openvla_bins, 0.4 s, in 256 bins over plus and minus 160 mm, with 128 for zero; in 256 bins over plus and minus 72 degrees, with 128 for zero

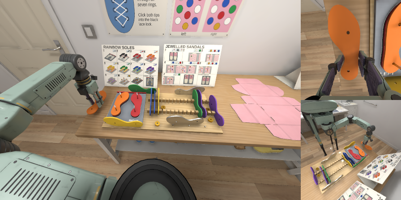R -323 15 596, 0 71 71, 99 11 -11, 42. Base. Head 3 45. Camera 496, 0 -71 -71

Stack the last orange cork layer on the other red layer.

180 101 99 128 126 126 71 128 128 128 128 128
